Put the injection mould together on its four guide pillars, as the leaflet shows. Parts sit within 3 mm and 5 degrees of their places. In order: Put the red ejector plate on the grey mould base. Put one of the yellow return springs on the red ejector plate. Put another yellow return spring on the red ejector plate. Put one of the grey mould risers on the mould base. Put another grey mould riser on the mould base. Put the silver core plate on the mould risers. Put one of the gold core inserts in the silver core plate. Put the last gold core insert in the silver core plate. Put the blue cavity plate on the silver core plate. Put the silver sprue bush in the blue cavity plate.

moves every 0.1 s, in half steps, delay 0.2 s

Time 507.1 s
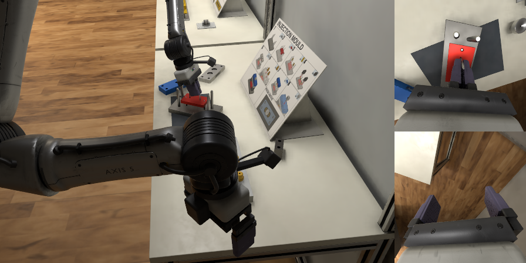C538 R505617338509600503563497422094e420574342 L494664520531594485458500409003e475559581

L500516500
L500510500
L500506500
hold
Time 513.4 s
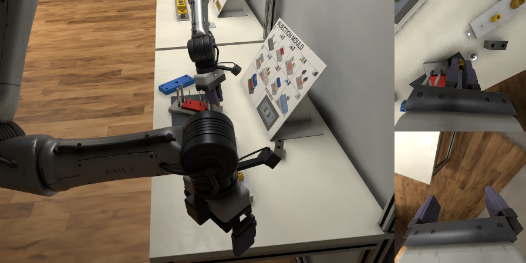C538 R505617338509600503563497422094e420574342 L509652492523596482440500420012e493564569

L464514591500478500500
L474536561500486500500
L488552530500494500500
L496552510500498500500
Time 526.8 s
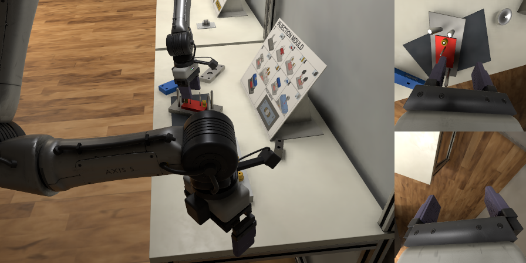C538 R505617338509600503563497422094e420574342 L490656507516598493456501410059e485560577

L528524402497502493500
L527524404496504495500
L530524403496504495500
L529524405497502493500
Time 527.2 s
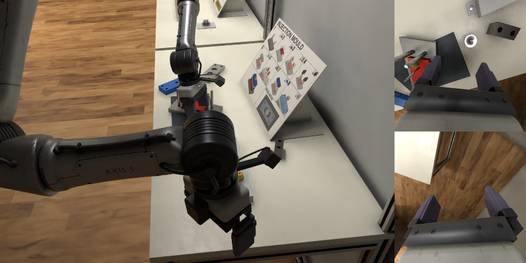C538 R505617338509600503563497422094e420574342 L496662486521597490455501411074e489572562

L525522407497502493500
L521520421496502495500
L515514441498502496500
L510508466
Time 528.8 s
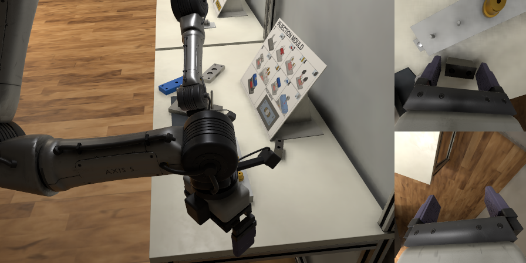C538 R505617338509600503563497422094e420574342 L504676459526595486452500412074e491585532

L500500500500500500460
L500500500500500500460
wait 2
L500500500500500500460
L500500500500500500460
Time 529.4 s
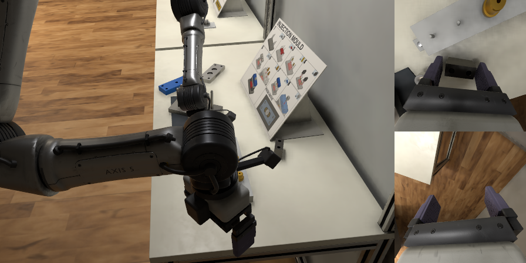C538 R505617338509600503563497422094e420574342 L504676459526595486452500412063e491585532

L500500500500500500490
L500500500500500500490
L500500500500500500490
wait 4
L500478500
L500454504
L503432518
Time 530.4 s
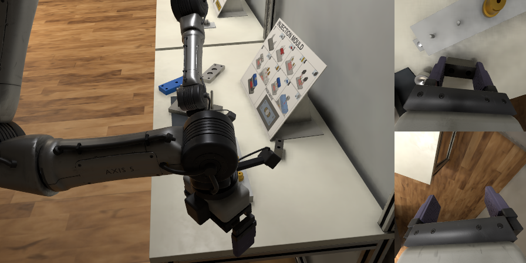C538 R505617338509600503563497422094e420574342 L504676459526595486452500412056e491585532

L503418533
L504422554500498500500
L505434571500496500500
L505450586
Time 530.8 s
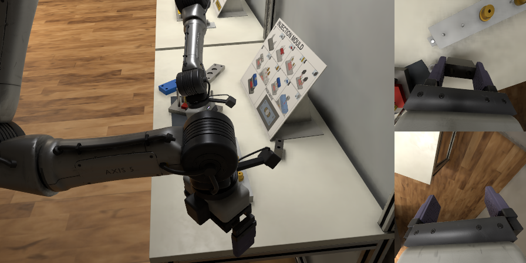C538 R505617338509600503563497422094e420574342 L504662463526595486452500412056e494580542

L507462594502496501500
L508468597
L508472597500496500500
L507476599
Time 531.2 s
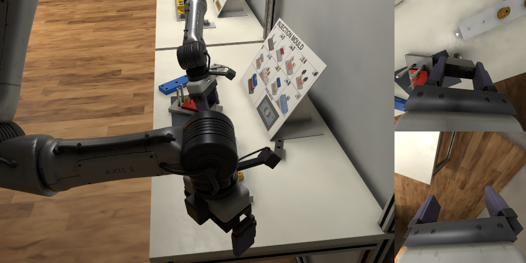C538 R505617338509600503563497422094e420574342 L505651481526596487454500411056e494570560

L505482598500498500500
L505494590500496500500
L503508578
L503520549
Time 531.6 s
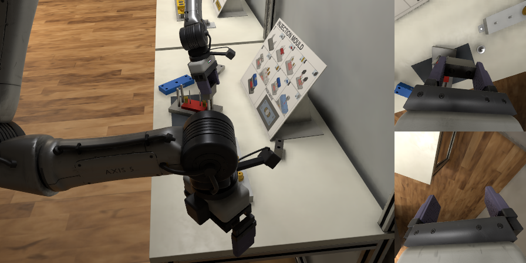C538 R505617338509600503563497422094e420574342 L506645502526596487456500410056e491557577

L501526522
L501518503
L500506500
hold
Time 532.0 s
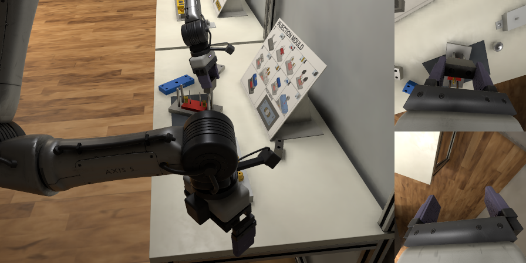C538 R505617338509600503563497422094e420574342 L507649514527596488457500409056e488552582

hold
L500500500
L499504502498500499500
L499508502
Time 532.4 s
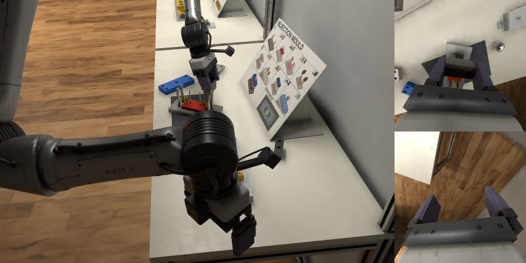C538 R505617338509600503563497422094e420574342 L507650514527596488457500410056e488553582

L500514500
L501518498
L500522500
L500528500
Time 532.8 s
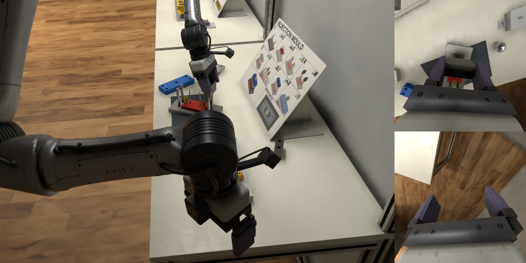C538 R505617338509600503563497422094e420574342 L507652514527595487457500410056e488554581

L500532500
L500534500
L500534500
L499534502
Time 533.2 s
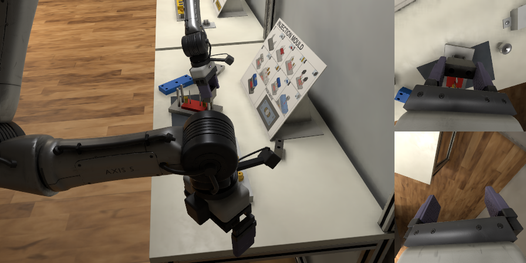C538 R505617338509600503563497422094e420574342 L507659514527595487457500410056e487557579

L500534500
L500532500
L500528500
L499522502
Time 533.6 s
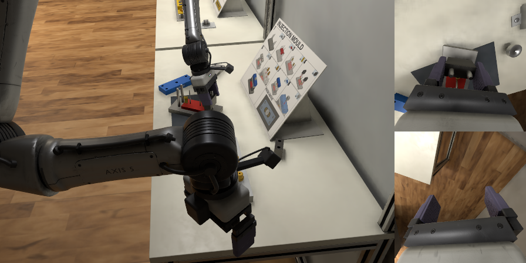C538 R505617338509600503563497422094e420574342 L507667514527595487457500410056e487562575

L499514502
L500506500
hold
hold
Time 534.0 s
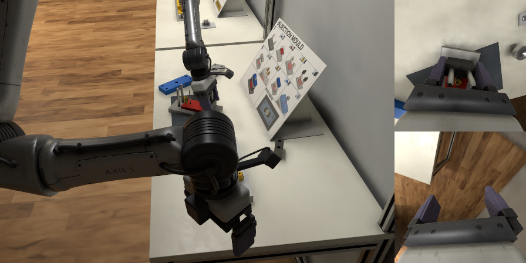C538 R505617338509600503563497422094e420574342 L507671514527595487458500409056e486564572

L500502500500500500510
hold
hold
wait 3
L500488500
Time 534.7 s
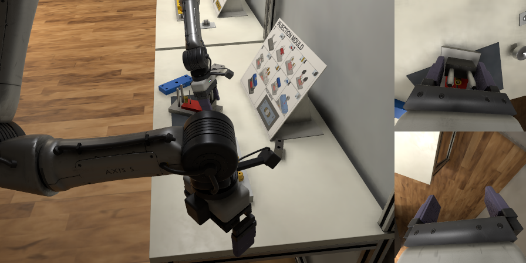C538 R505617338509600503563497422094e420574342 L507671514527595487458500409066e487565572

L500466500
L503442499
L509420494500498500503
L521414478
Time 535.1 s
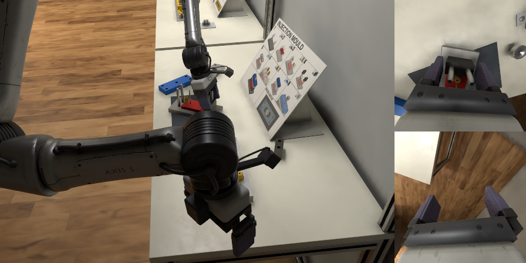C538 R505617338509600503563497422094e420574342 L507668514527595487458500409066e487563574

L537422459500496500500
L552440443500494500500
L562462430500494500500
L567482426500494500500
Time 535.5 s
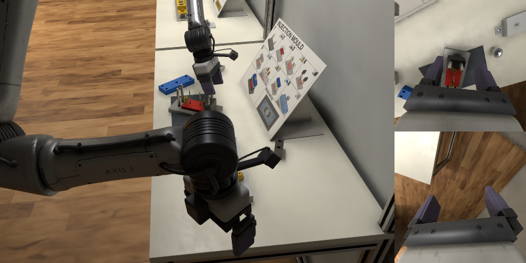C538 R505617338509600503563497422094e420574342 L511651509528595488459500409069e491556578

L568494425500494500500
L569498423500494500500
L569498423500494500500
L570498426500494500500
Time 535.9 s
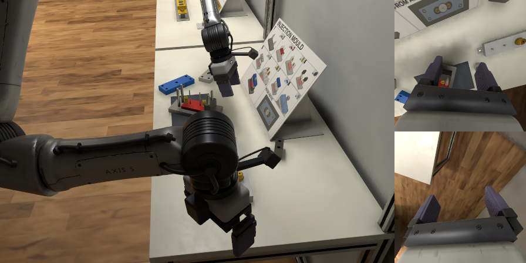C538 R505617338509600503563497422094e420574342 L526645494528595489464500407069e501560568

L570500426500494500500
L568504425500494500500
L567508424500494500500
L565522430500494500500
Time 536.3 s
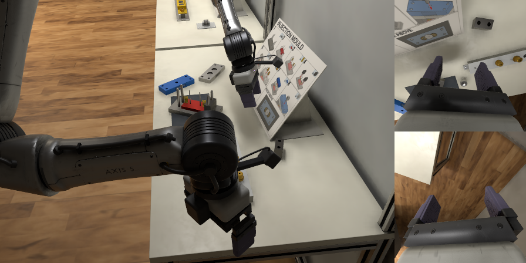C538 R505617338509600503563497422094e420574342 L541645477528596491468500405069e511565553

L558544437498494499500
L545566450
L528582466500498500500
L515578483
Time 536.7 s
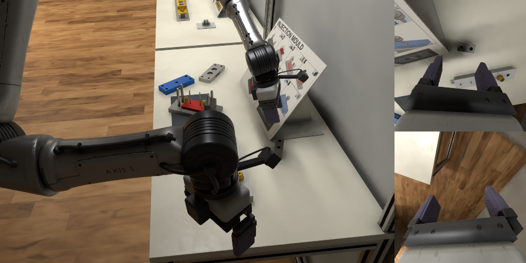C538 R505617338509600503563497422094e420574342 L555651462528596492472500404069e517569533

L506560494
L502538501
L499516502
hold
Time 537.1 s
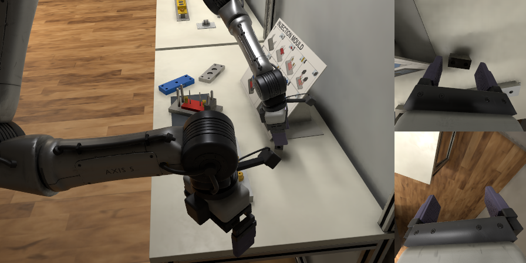C538 R505617338509600503563497422094e420574342 L560666456528596492473500404069e515573518

hold
hold
L498518499
L498536499
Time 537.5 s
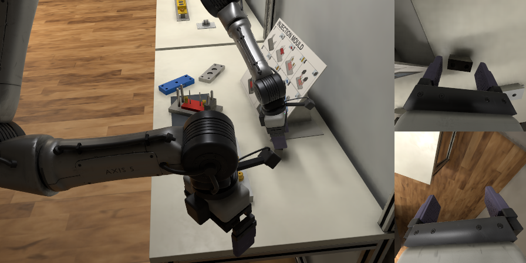C538 R505617338509600503563497422094e420574342 L560668457528596492473500404069e515574516

L497538498
L498528499
L500516500
hold
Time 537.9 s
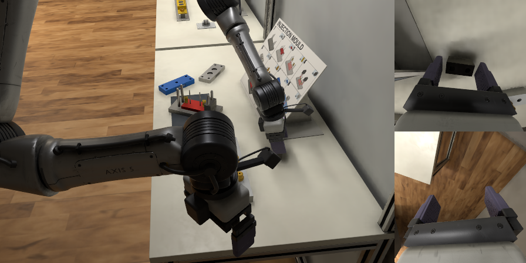C538 R505617338509600503563497422094e420574342 L560674456528596492473500404069e513576511

hold
L500498500500500500460
L500500500500500500460
L500500500500500500460
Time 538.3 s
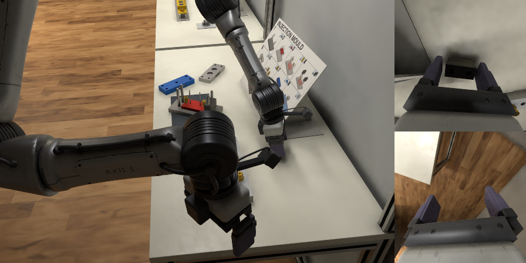C538 R505617338509600503563497422094e420574342 L559677456528596492473500404069e512576509

hold
L500500500500500500460
L502500501500500500490
L502500501500500500490
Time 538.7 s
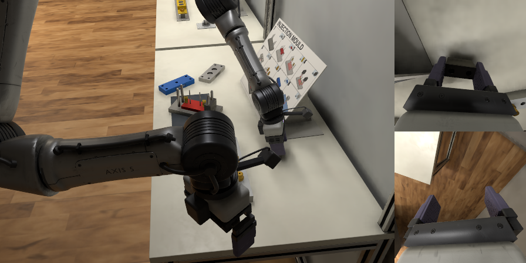C538 R505617338509600503563497422094e420574342 L559676456528596492473500404056e512576509

L500500500500500500490
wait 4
L499476502
L496450502
L488428516
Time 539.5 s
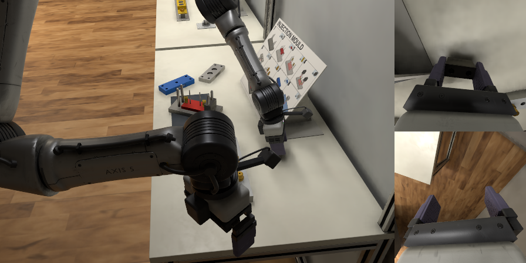C538 R505617338509600503563497422094e420574342 L559676456528596492473500404056e512576509

L469418528500502500500
L451428545
L436446557500504500500
L425464564
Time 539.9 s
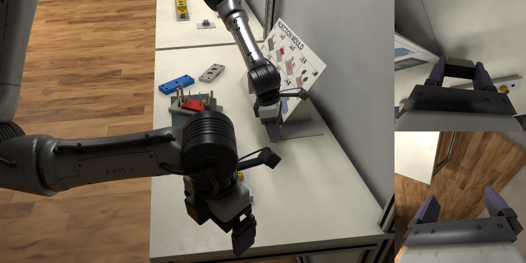C538 R505617338509600503563497422094e420574342 L554660461529595492472500404056e515573525

L422476569500504500500
L421484571501506503500
L421488571501506503500
L422488569500504500500
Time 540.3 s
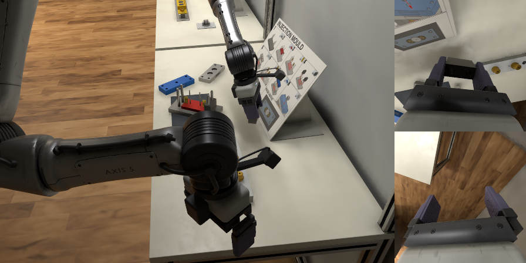C538 R505617338509600503563497422094e420574342 L540653473529595491470500405056e510569546

L420486568500504500500
L422486569500504500500
L422486569500506500500
L419486570
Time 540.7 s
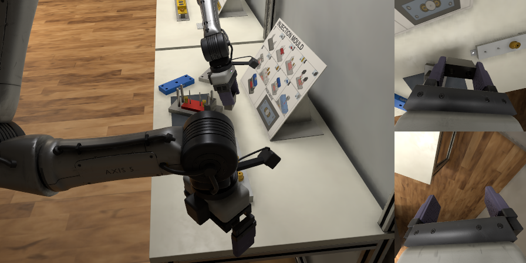C538 R505617338509600503563497422094e420574342 L523649488528596490466500406056e500565563

L422486569500504500500
L422486569500506500500
L422486569502506501500
L422490569502504501500
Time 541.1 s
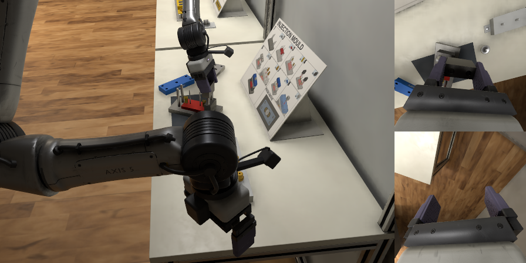C538 R505617338509600503563497422094e420574342 L503646505528595489462500407056e490558577

L423494567500504500500
L426506565500504500500
L437518555500504500500
L460526534
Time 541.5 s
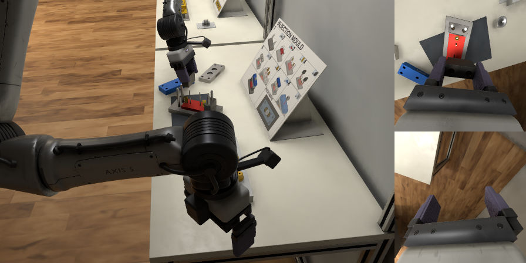C538 R505617338509600503563497422094e420574342 L486644520527596489459501409056e479549588

L483528515
L496518502
hold
L499500502
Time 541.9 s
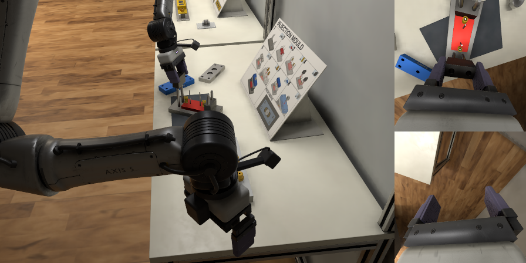C538 R505617338509600503563497422094e420574342 L479650527527596488458501409056e474547590

hold
hold
L502502501
L503504502499502502500
L502508501
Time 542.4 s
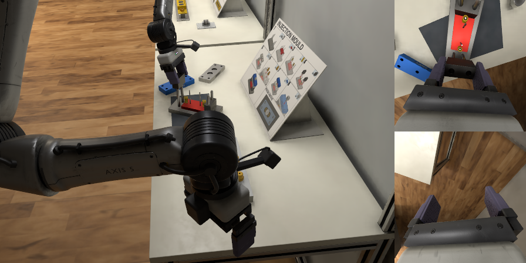C538 R505617338509600503563497422094e420574342 L478650527527596488458501409056e474548590

L500512500
L498518499
L500522500
L500528500
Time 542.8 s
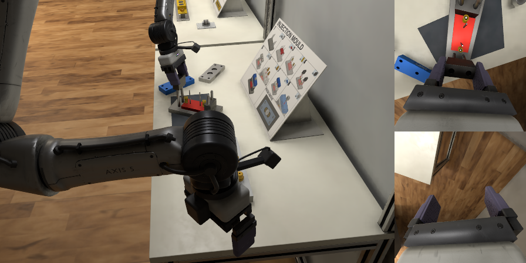C538 R505617338509600503563497422094e420574342 L479652527526596488457500410056e474549589

L500532500
L500534500
L501534503
L500534500
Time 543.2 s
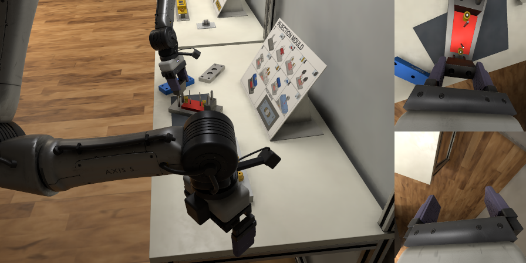C538 R505617338509600503563497422094e420574342 L479658527526596487457500410056e474553586

L500532500
L500532500
L500530500
L500522500
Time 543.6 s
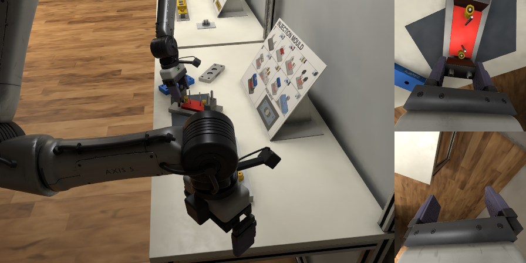C538 R505617338509600503563497422094e420574342 L479665527526596487457500410056e474558583

L499514502
hold
L500502500
L500502500500500500500
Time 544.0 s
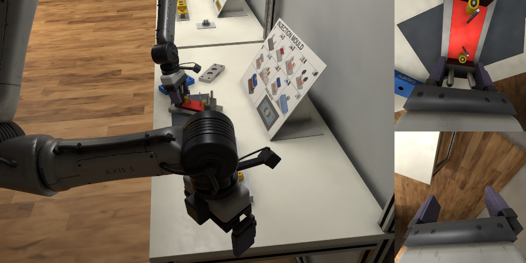C538 R505617338509600503563497422094e420574342 L479671527526596488457500410056e473561580

hold
hold
L500500500
hold
hold
hold
L500500500500500500510
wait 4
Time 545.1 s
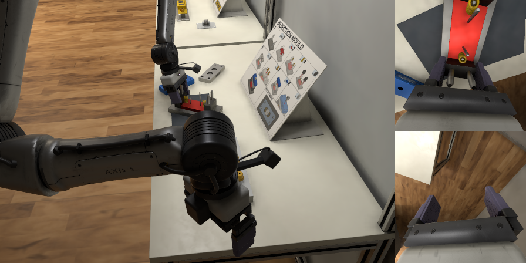C538 R505617338509600503563497422094e420574342 L479671527527596487457500410056e473561580

hold
L500498500500500500508
L500480500
L502458501
